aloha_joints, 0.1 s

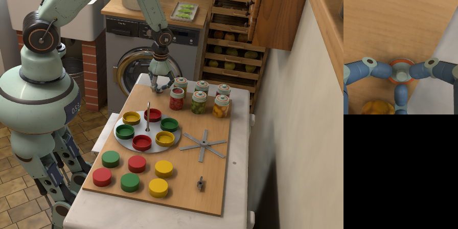R joints -28 36 115 -5 25 -45, 386 212 24, 0 0 -100, 21 98 0, 25, tips 0 -21 133, 18 10 133, -18 11 133. Torso joints 314. Base. Camera 632 -1138 885, -11 80 -59, 98 18 8
[-0.488, 0.629, 2.009, -0.088, 0.432, -0.790, 0.18, 0.000, -0.021, 0.133, 0.018, 0.010, 0.133, -0.018, 0.011, 0.133, 0.314, 0.000, 0.000, 0.000]

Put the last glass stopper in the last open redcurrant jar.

[-0.488, 0.643, 2.009, -0.092, 0.416, -0.786, 0.11, 0.000, -0.016, 0.133, 0.014, 0.007, 0.133, -0.014, 0.008, 0.133, 0.314, 0.000, 0.000, 0.000]
